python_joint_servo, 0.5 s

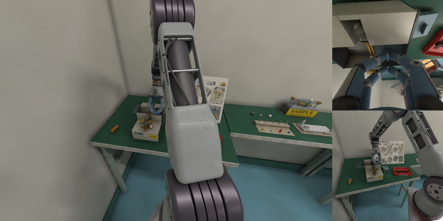R joints 40 41 91 8 74 107, 697 -301 932, -23 38 -89, -88 -48 2, 5, tips 18 -10 146, 18 11 146, -18 8 146, -18 -7 146. Torso joints 403. Base. Head -50 37. Camera 270 123 1388, 51 -62 -60, -77 -64 0
arm.servo_j([0.700, 0.716, 1.581, 0.148, 1.293, 1.870])
arm.gripper.move(0.005)
arm.move_thumb(0.018, -0.010, 0.146)
arm.move_index(0.018, 0.011, 0.146)
arm.move_middle(-0.018, 0.008, 0.146)
arm.move_ring(-0.018, -0.007, 0.146)
torso.move(0.403)
base.move(0.000, 0.000, 0.000)
head.move(-0.881, 0.642)

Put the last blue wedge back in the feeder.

arm.servo_j([0.711, 0.679, 1.572, 0.141, 1.339, 1.868])
arm.gripper.move(0.022)
arm.move_thumb(0.018, -0.019, 0.146)
arm.move_index(0.018, 0.020, 0.147)
arm.move_middle(-0.018, 0.019, 0.147)
arm.move_ring(-0.018, -0.018, 0.147)
